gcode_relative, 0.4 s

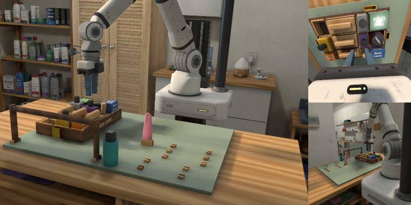R 499 -265 144, 1 1 -100, -100 5 -1, 31. Base. Camera 1525 320 440, -92 -30 -27, -32 95 5

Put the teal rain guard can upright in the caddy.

G91 G1 X81.8 Y64.4 Z16.5 A-0.2 B0.0 C0.9 S52.2
